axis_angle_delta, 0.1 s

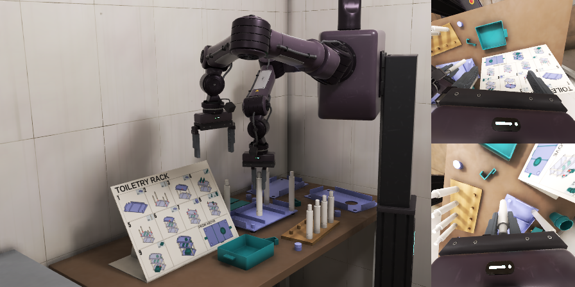R 349 35 178, 0 0 -100, 98 19 0, 21. L 414 274 352, -1 -1 -100, 59 81 -1, 110. Base. Camera -183 1642 685, 39 -90 -20, -92 -39 -3

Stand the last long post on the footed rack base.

right position: 2.4 0.0 -1.7; rotation: -0.13 -0.09 -0.99 0.7; gripper: 0.1
left position: 0.0 0.0 0.0; rotation: 0.85 -0.21 0.49 0.5
base: 0.0 0.0 0.0
